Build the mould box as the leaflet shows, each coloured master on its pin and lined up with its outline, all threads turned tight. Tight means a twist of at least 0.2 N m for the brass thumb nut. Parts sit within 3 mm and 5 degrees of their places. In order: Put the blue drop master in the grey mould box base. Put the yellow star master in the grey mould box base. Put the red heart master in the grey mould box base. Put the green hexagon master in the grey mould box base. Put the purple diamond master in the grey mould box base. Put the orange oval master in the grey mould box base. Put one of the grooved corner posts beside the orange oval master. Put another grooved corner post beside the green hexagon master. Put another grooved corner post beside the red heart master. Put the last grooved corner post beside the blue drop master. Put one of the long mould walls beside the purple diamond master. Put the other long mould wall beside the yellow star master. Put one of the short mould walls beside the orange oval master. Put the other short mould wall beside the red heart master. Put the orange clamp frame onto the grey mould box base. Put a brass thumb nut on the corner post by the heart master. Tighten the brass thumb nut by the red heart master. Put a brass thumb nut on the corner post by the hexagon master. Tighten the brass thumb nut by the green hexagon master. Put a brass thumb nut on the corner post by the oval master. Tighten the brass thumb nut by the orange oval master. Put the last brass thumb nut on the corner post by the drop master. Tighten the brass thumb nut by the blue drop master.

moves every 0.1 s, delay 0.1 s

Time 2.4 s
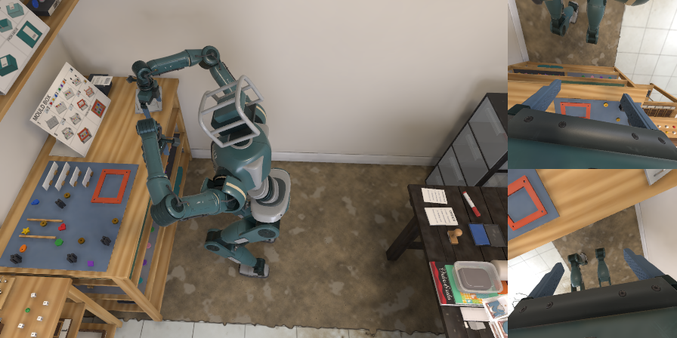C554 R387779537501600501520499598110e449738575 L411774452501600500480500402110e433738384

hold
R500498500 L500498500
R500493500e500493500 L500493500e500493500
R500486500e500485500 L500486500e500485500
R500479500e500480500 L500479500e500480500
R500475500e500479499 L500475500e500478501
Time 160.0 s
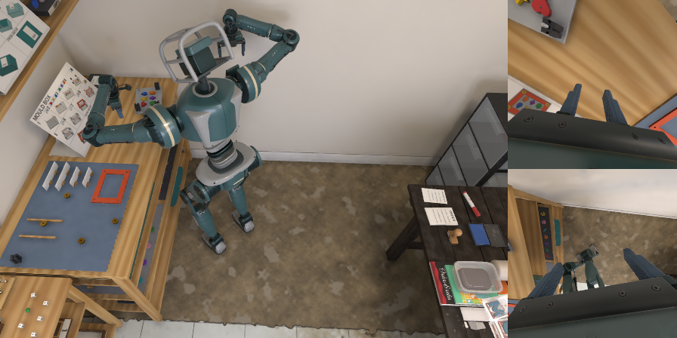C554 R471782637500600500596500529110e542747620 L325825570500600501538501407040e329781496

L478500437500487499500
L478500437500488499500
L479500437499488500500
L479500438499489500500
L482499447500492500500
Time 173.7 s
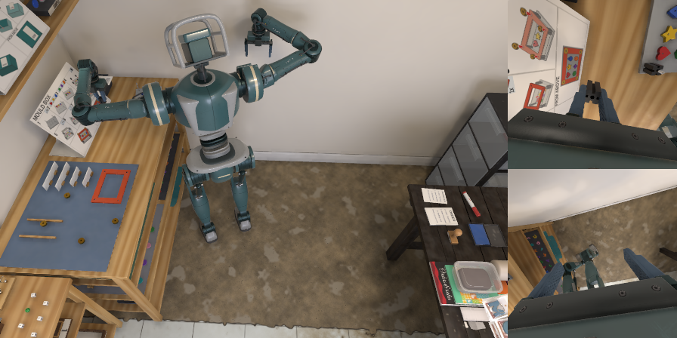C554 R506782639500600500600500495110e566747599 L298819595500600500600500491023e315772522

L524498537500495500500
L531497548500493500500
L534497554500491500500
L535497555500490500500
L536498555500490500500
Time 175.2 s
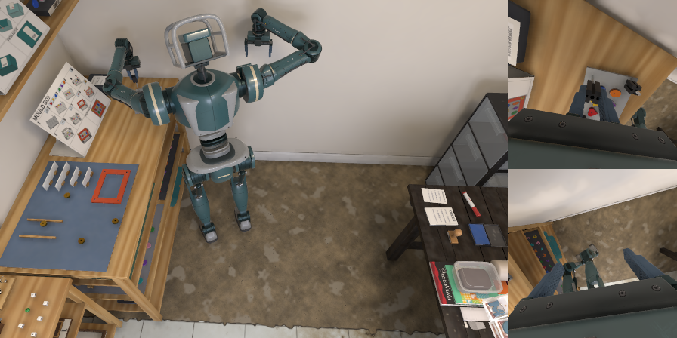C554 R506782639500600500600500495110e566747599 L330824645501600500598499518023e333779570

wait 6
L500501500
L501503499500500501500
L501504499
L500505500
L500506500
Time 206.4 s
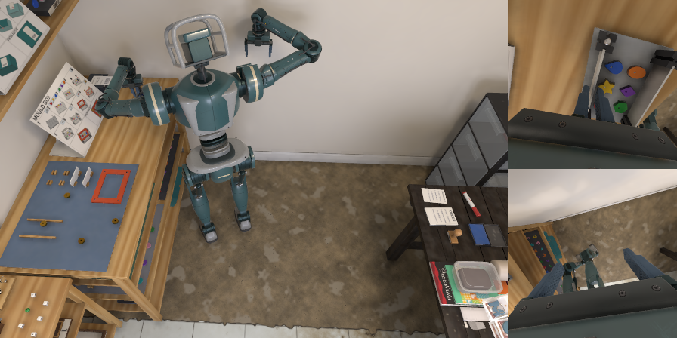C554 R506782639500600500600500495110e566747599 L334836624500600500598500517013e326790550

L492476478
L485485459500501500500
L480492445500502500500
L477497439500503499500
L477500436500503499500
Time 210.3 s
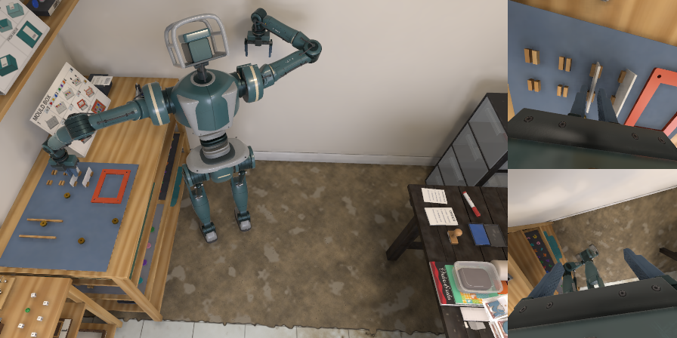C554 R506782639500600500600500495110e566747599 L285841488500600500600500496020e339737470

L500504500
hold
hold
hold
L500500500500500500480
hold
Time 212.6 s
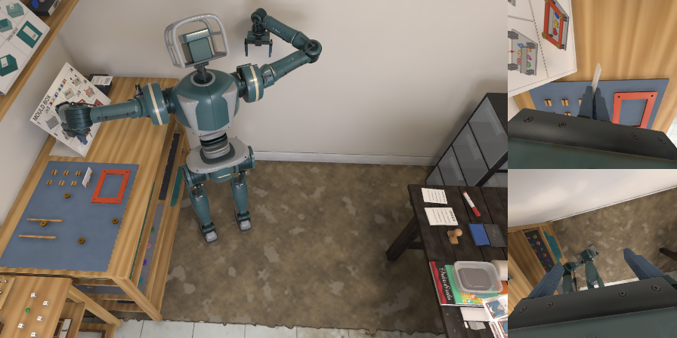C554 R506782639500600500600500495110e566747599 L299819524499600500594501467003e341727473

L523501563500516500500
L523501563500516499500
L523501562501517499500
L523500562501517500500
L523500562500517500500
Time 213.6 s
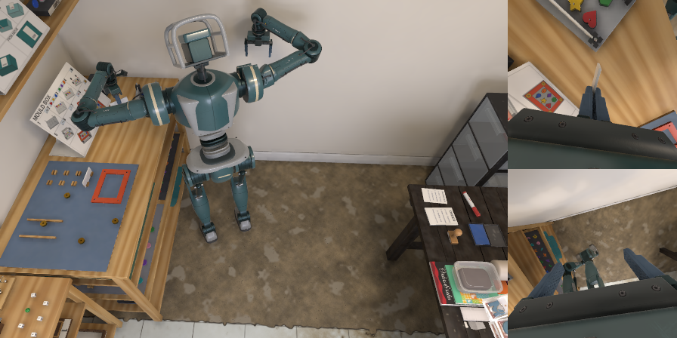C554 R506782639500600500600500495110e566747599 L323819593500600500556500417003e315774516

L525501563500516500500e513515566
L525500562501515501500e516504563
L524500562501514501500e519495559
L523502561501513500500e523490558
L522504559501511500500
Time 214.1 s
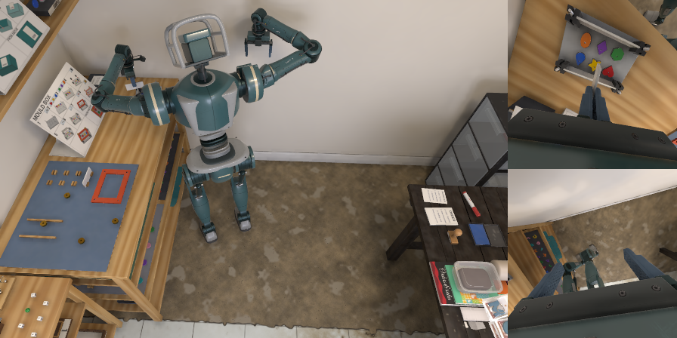C554 R506782639500600500600500495110e566747599 L336819628499600500530500405003e323782552

L518511548501509500500
L513516533501507500500
L506517517
L501516505
L500513500
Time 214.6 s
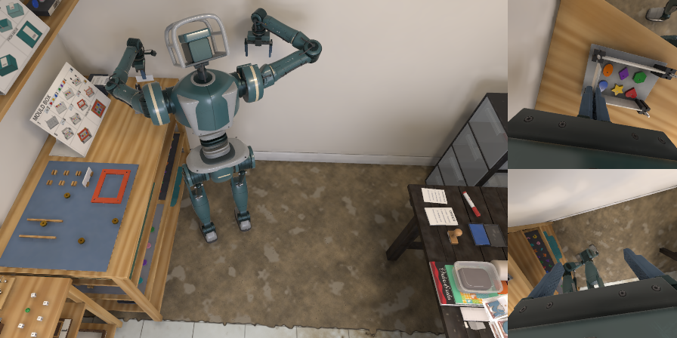C554 R506782639500600500600500495110e566747599 L343826647499600501518501402003e336780573

L500508499
hold
L500501500
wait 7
L500501500
L500503500500501501500
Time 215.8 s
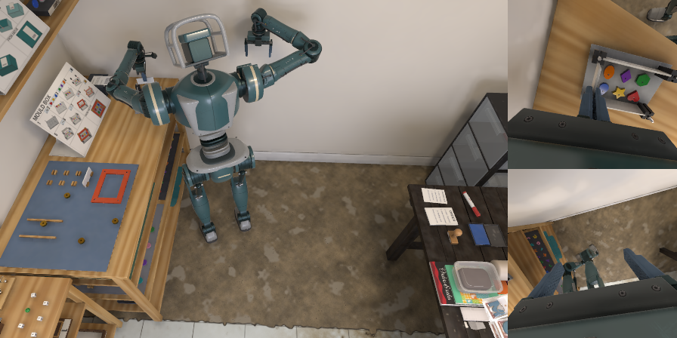C554 R506782639500600500600500495110e566747599 L343829647500600501518501402003e336781572

L500505500
L500505500
L500505500
L500504500
L500503500
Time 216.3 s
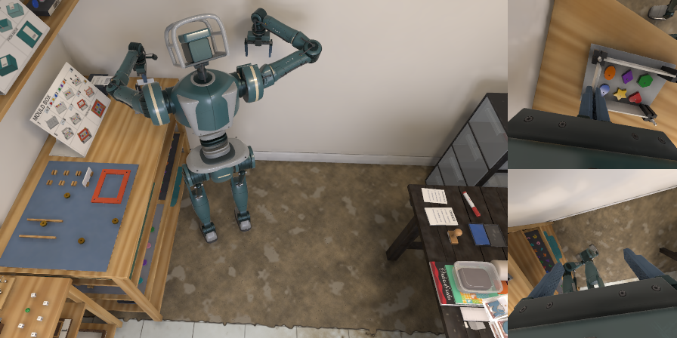C554 R506782639500600500600500495110e566747599 L343831647499600501518501402003e336782572

L500504500
L500506500
L500506500
L500505500
L500505500
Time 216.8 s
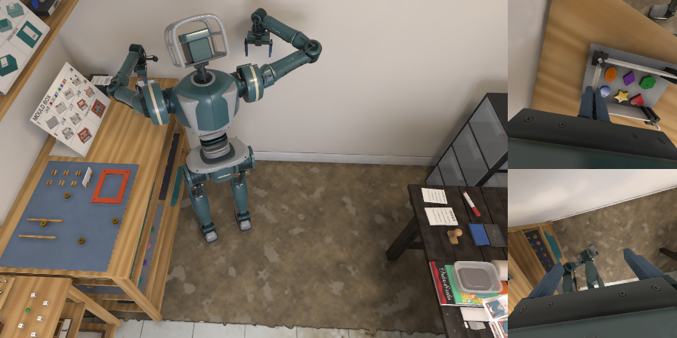C554 R506782639500600500600500495110e566747599 L343834647499600501518501402003e336783572

L500505500
L500506500
L500506500
L500505500
L500505500
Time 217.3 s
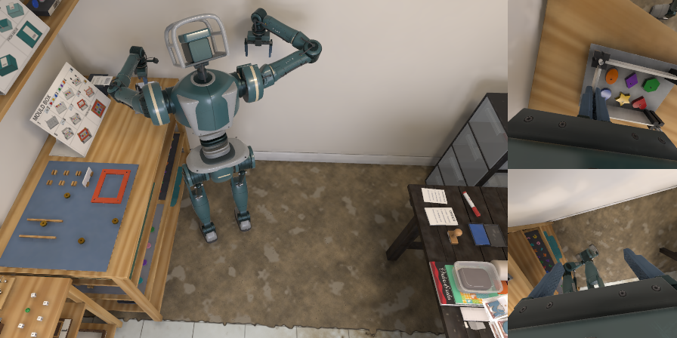C554 R506782639500600500600500495110e566747599 L343837647499600501518501402003e337784572

L500506500
L500506500
L500506500
L500505500
L500505500
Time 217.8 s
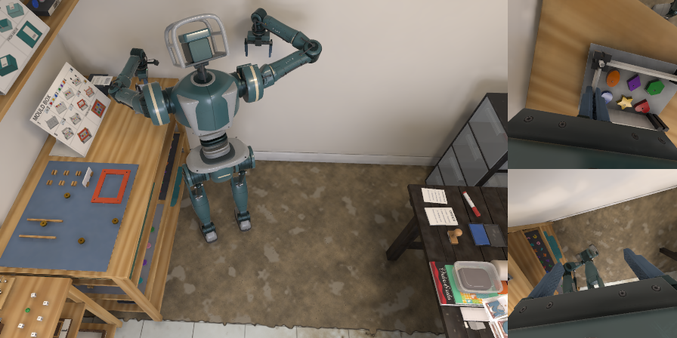C554 R506782639500600500600500495110e566747599 L343840647499600501518501402003e337786572

L500505500
hold
hold
L500502500499500500510
hold
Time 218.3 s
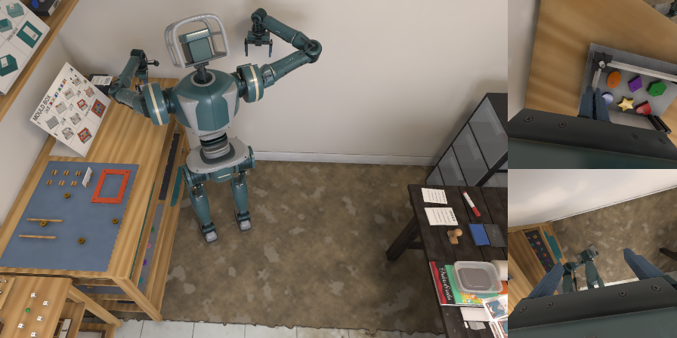C554 R506782639500600500600500495110e566747599 L343841647499600501518501402003e338786572

hold
hold
L500499500
L500491500
L500479500
L500471499500499500500
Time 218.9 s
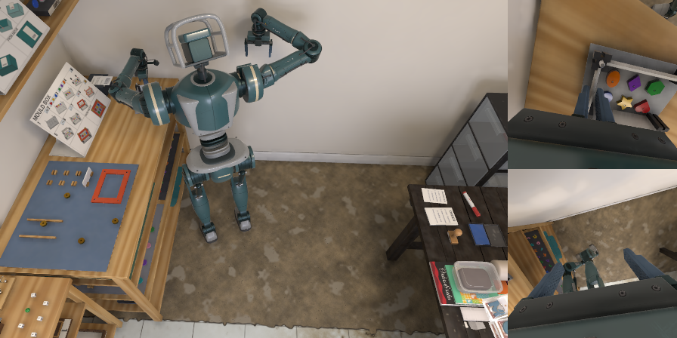C554 R506782639500600500600500495110e566747599 L343839647499600500518500402013e338786572

L499469497500499500507
L493474484500497500500
L486482466500495500500
L481490452500493499500
L478495444500491499500
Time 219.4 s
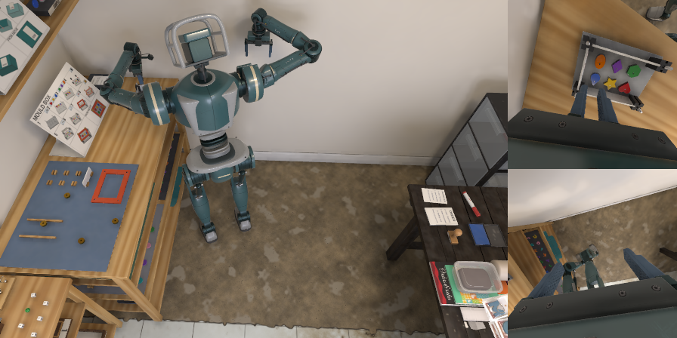C554 R506782639500600500600500495110e566747599 L339826636499600501523501403020e330781565

L476498441500489499500e474501442
L476499440500489499500
L477500440499490499500
L477500442499490499500
L481500452500492499500
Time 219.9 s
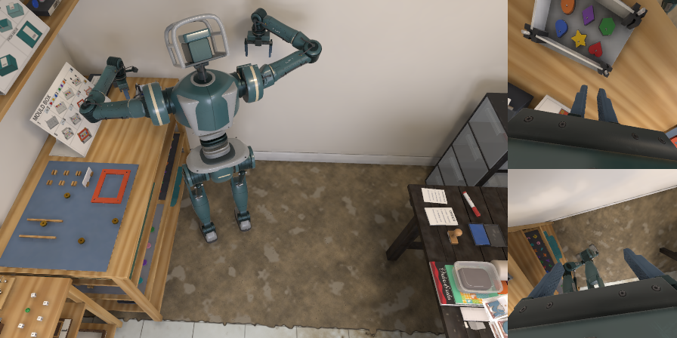C554 R506782639500600500600500495110e566747599 L327824604500600501541501409020e317779533

L486499464500496500500
L492499480499498500500
L497500493
L499501499
hold
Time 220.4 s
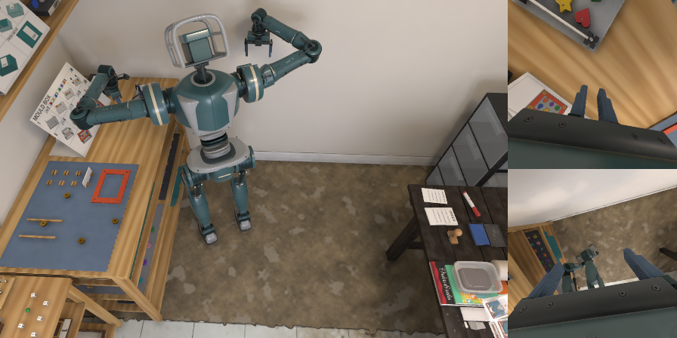C554 R506782639500600500600500495110e566747599 L322824590500600500547500412020e315772516

hold
B494503507
B482509523
B469515540
B461518550
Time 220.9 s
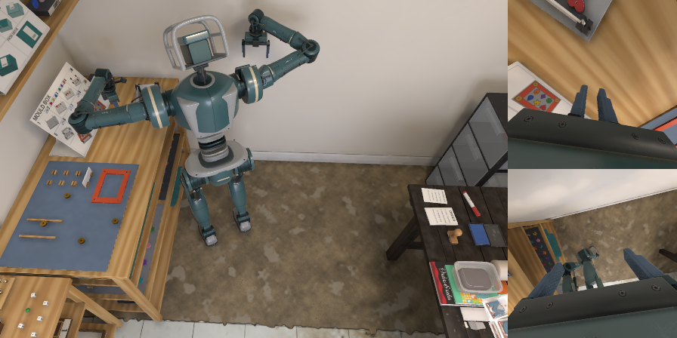C554 R500782636500600500600500500110e564747599 L319824579500600500551500414020e315772508

B462518548
B472513535
B487506516
hold
hold
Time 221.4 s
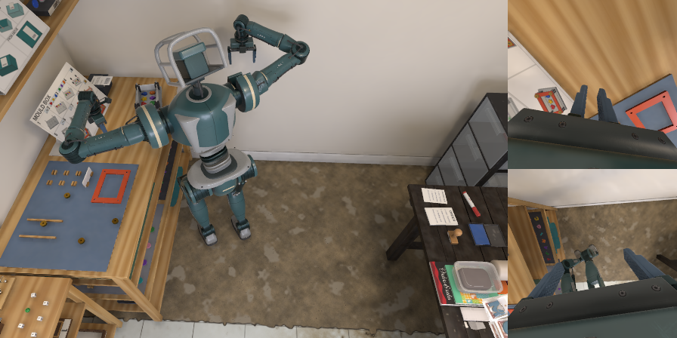C554 R485782624500600501599500513110e552747596 L312824545500600501562501421020e319772471

hold
hold
hold
hold
L497500487500496500500
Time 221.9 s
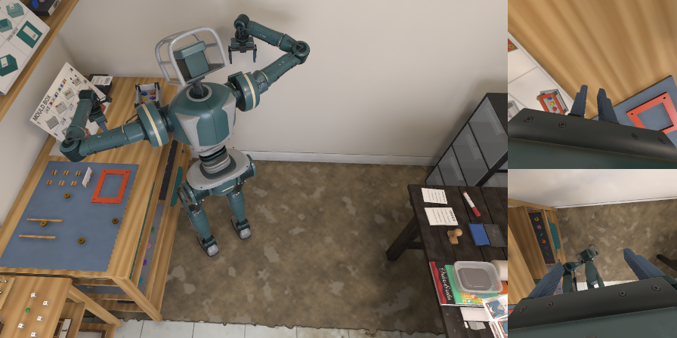C554 R485782626500600500599500512110e552747597 L313824547500600500561500421020e319772472

L494500472500491500500
L490500455500484500500
L488501443500478500500
L487501436500473500500
L486501434500470500500
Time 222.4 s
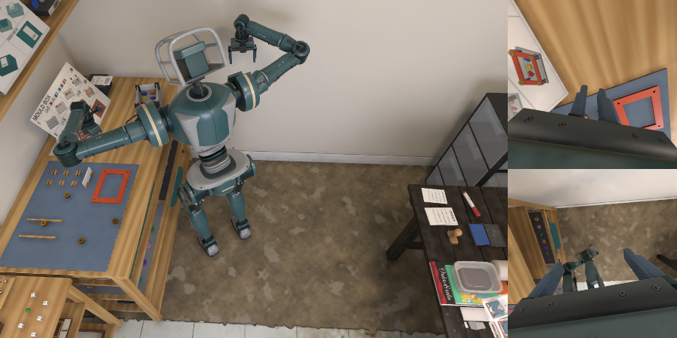C554 R485782625500600500599500512110e552747596 L308825525500600500581500442020e324759456

L486501433500469500500e532457467
L486503435500471500500
L488507444500477500500
L491511457499484500500
L495514475499491500500
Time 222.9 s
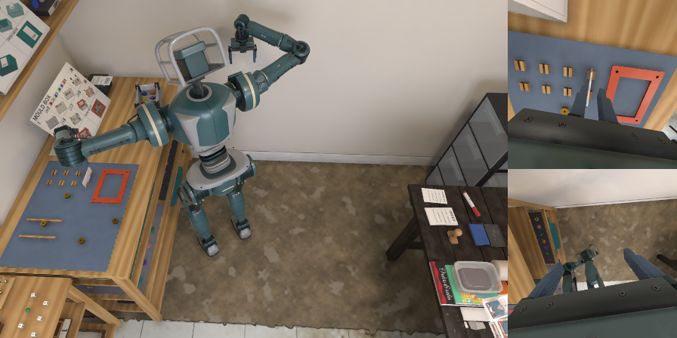C554 R485782625500600500599500512110e552747596 L301827491500600500599500490020e340737439

L498515490500496500500
L499511498
L500507500
hold
L500501500
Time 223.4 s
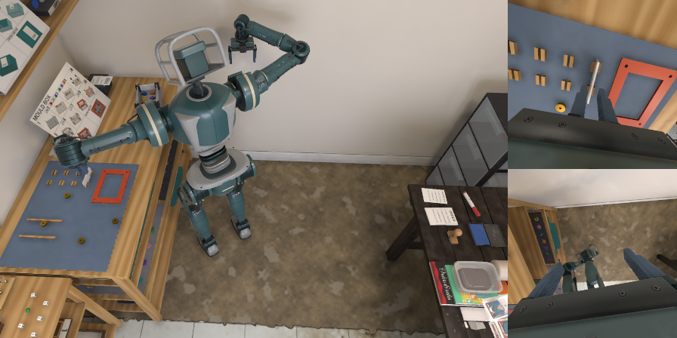C554 R485782625500600500599500512110e552747596 L301833487500600500600500496020e340736439

hold
hold
hold
hold
L500500501
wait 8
L500513500
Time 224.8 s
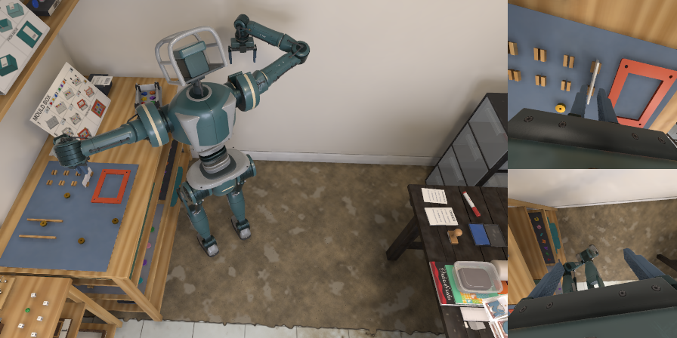C554 R485782625500600500599500512110e552747596 L300833487500600500600500496020e340737439

L501526500
L501524501
L500515500
L500507500
hold
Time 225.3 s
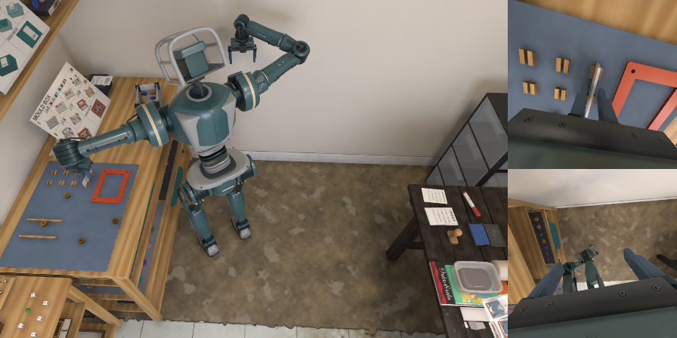C554 R485782625500600500599500512110e552747596 L301843487500600500600500496020e336740442

hold
L500500500
L500500500499500500480
hold
hold
hold
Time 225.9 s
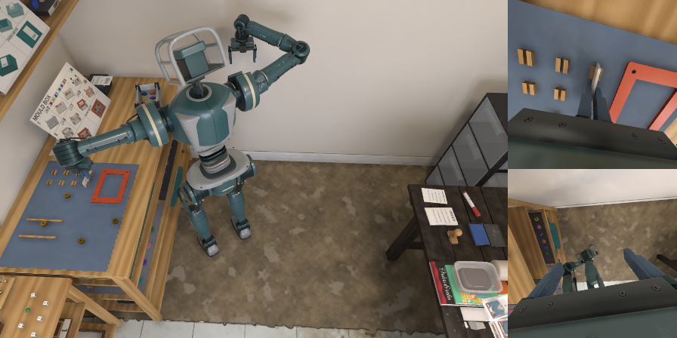C554 R485782625500600500599500512110e552747596 L301843487500600499600500496004e336740442

hold
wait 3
L500488500500501500500
L501473502500502500500
L505458511501506500500e514489490
L509451523501511500500e512493491
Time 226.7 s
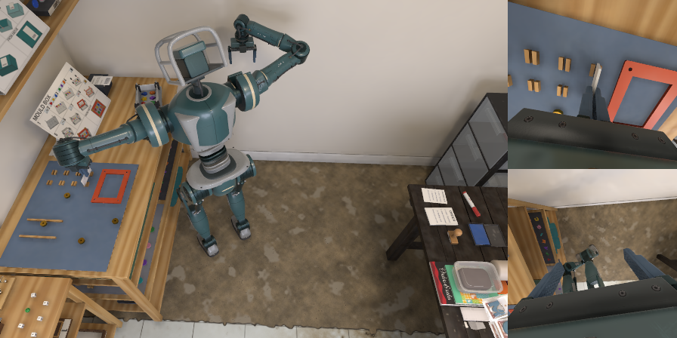C554 R485782625500600500599500512110e552747596 L301837488500600499600500494003e338738441

L515461539500514500500
L521476553500516499500
L525489561500518499500
L526497563500519500500
L526500563501520500500
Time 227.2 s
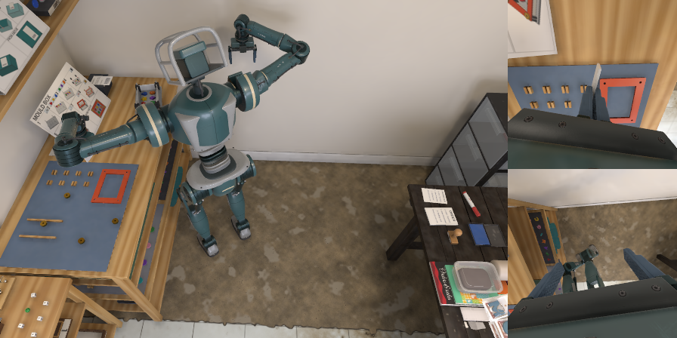C554 R485782625500600500599500512110e552747596 L310820510500600500594500467003e334742443

L527500563501520499500
L527501563500521499500
L526501563500522500500e481554563
L527500563501522500500e489543567
L527499563501521500500e497535570
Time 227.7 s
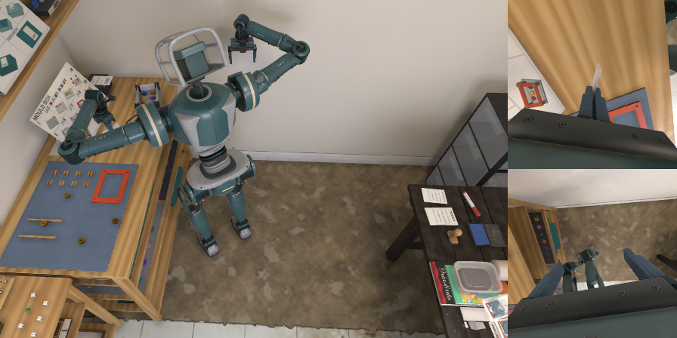C554 R485782625500600500599500512110e552747596 L324820545501600500574499433003e319772470

L528501562500521500500e503525571
L528501562500521500500e506509568
L527500563501519500500e508495564
L526500562501518500500e513492561
L526502561501517500500
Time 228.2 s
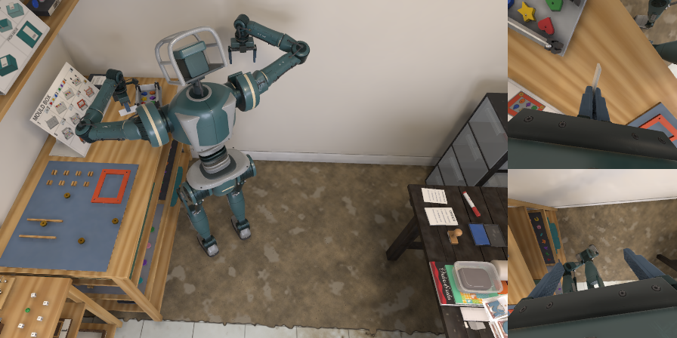C554 R485782625500600500599500512110e552747596 L339820579501600500542499409003e320781509

L525505558501515500500
L520512546501511500500
L513518531502507500500
L506519515
L501517504501501499500
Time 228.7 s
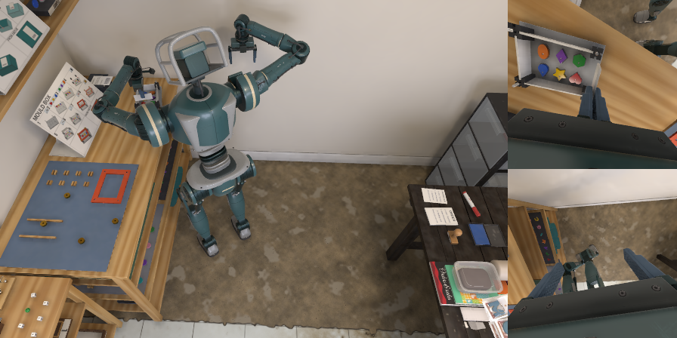C554 R485782625500600500599500512110e552747596 L350824607500600500519500402003e332780535

L500512500
L500508499500500500500
hold
hold
hold
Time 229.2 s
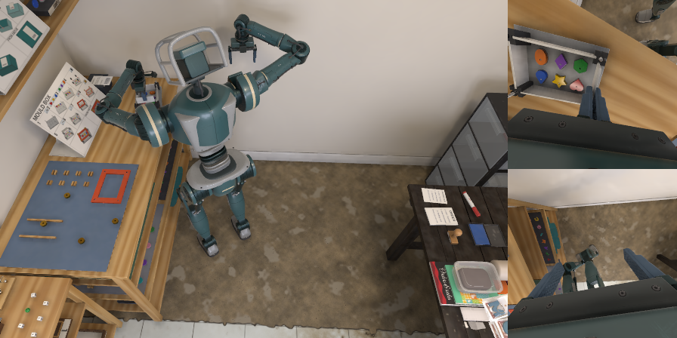C554 R485782625500600500599500512110e552747596 L350830608501600501518501402003e333783535

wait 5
L500501500
L500503499500500501500
L500504499
L500504499
L500503500
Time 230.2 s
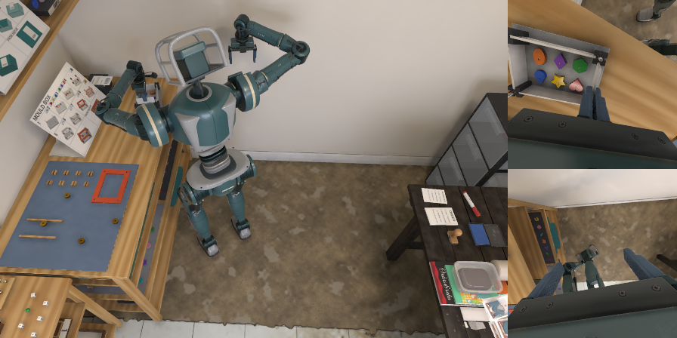C554 R485782625500600500599500512110e552747596 L350831607500600501518501402003e333783535

L500503500
L501503500
L500505500
L500506500
L500506500
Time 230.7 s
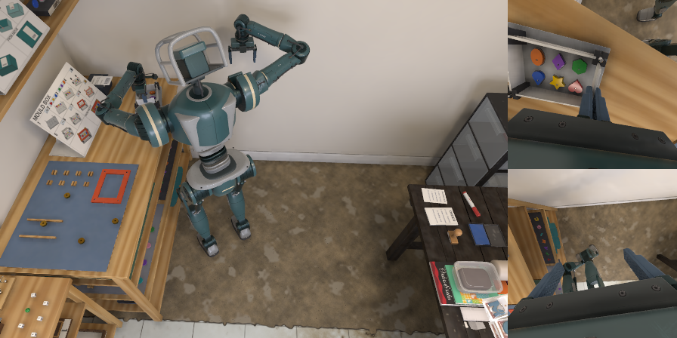C554 R485782625500600500599500512110e552747596 L350833607500600501518501402003e333784534

L500505500
L500505500
L500505500
L500506500
L500506500
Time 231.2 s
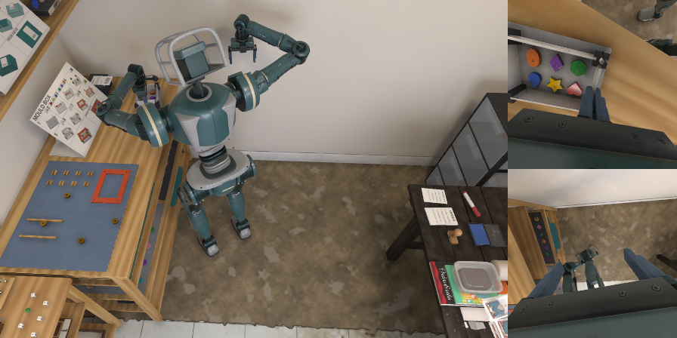C554 R485782625500600500599500512110e552747596 L350836607500600501518501402003e333785534

L500505500
L500505500
L500506500
L500506500
L500506500
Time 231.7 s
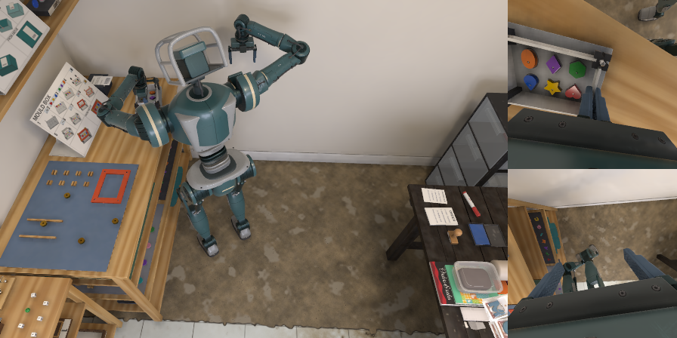C554 R485782625500600500599500512110e552747596 L350839607500600501518501402003e334786534

L500505500
L500505500
L500504500
L500500500
hold
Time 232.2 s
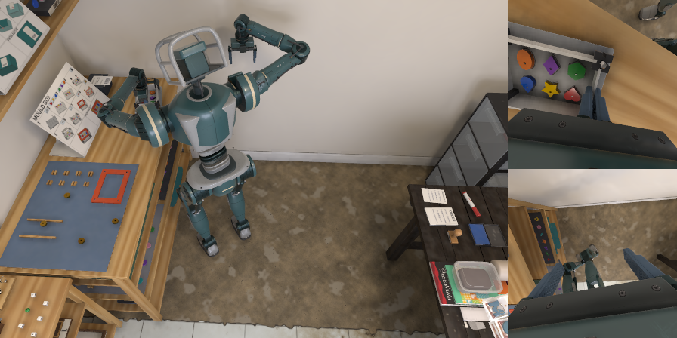C554 R485782625500600500599500512110e552747596 L350841607500600501518501402003e334787534

hold
hold
hold
hold
L500500500500500500510
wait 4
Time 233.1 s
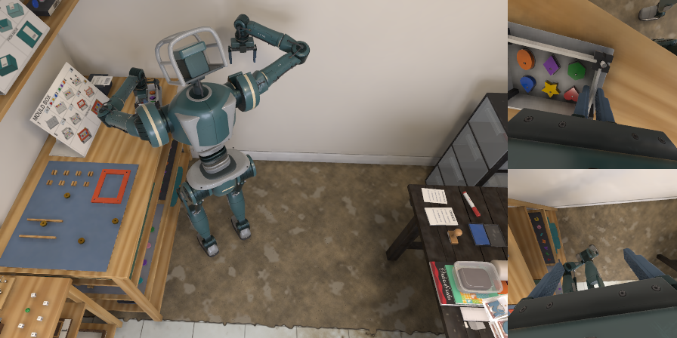C554 R485782625500600500599500512110e552747596 L350841607500600501518501402013e334787534

L500491500
L500479500
L500474501
L500477500
L500485500
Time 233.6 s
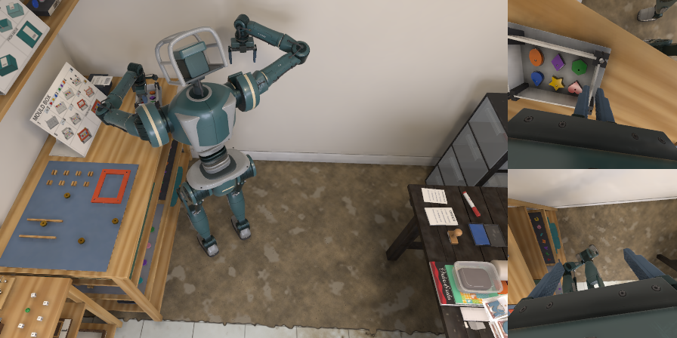C554 R485782625500600500599500512110e552747596 L350833608500600501518501402013e333784534

L500494500
hold
hold
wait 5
L497493490499498500529
L492487477499494500500
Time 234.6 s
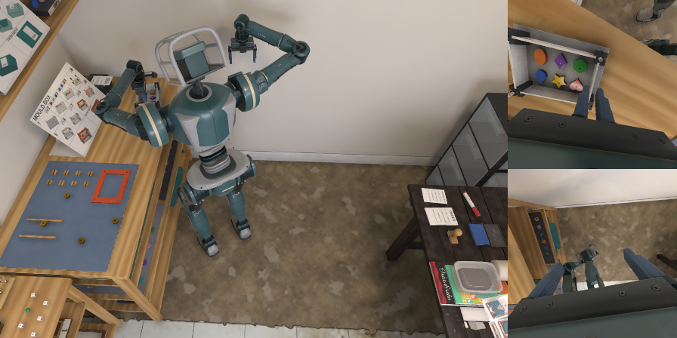C554 R485782625500600500599500512110e552747596 L350830607500600501518501402013e332782535

L486489461500490500500
L481494448500488500500
L479497442500485500500
L479499440500483500500
L479501440500482499500
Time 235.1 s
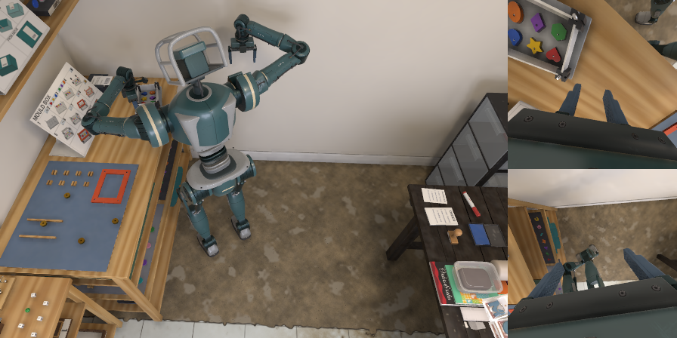C554 R485782625500600500599500512110e552747596 L343825585499600501537501407042e322782514

L479501439499480499500
L479500439499479499500
L479500440499479500500
L479500440500479500500
L479500439500479500500
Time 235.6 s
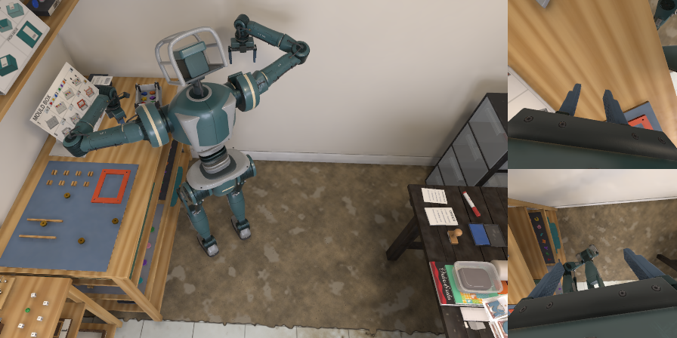C554 R485782625500600500599500512110e552747596 L331826551500600500569500427042e318774478

L479500439499479500500
L480500439499480500500
L481500438500480500500
L481499438500481500500e536457459
L483499438499482500500
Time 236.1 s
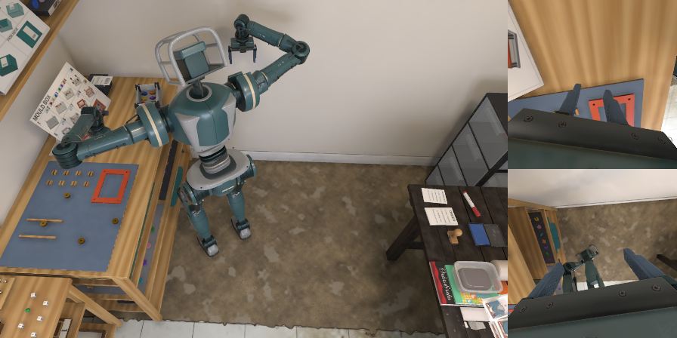C554 R485782625500600500599500512110e552747596 L321826518500600500592500460042e330749446

L485500438499483500500
L492501442499485500500
L498503450500488500500
L502511462500491500500e520491490
L503519474499493500500e508499495
